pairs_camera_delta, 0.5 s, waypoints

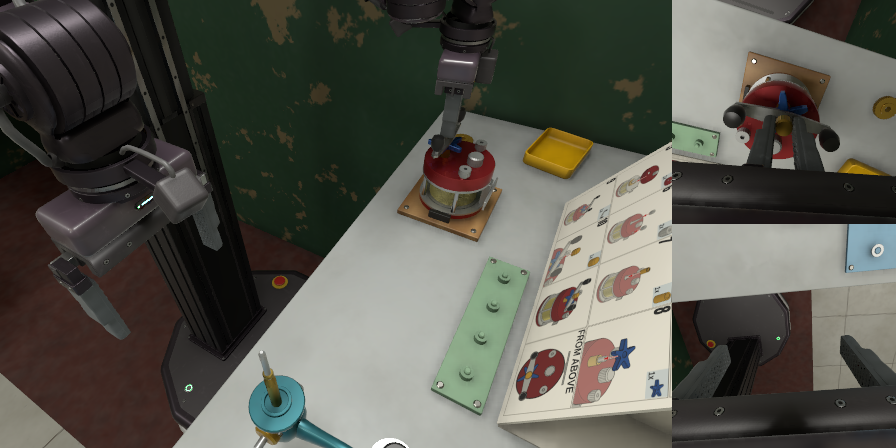R -163 51 400, 3 71 70, -51 61 -60, 110. L 174 -152 635, 3 71 70, 34 -67 66, 16. Base. Camera 489, -3 -71 -70

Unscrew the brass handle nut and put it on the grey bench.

R: position x=+0 y=+0 z=+0 | L: position x=-14 y=-2 z=-45 rotation rx=+1.4 ry=+32.5 rz=+32.2 grip=-16
